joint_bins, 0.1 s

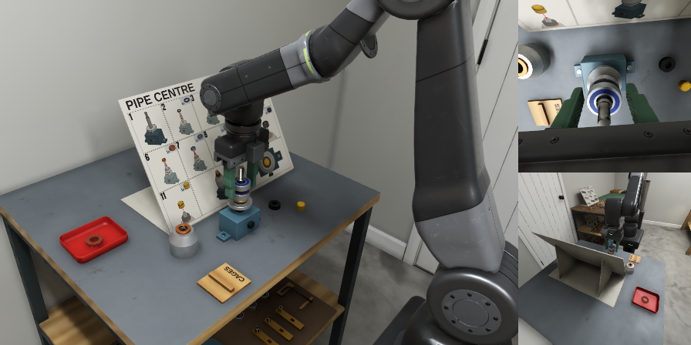R joints -9 30 89 0 61 8, 528 5 112, 0 0 -100, 1 -100 0, 53. Torso joints 419. Base. Camera 12 556 598, 56 -65 -51, -74 -67 5

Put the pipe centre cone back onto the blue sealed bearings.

128 123 123 128 138 128 124 128 128 128 128
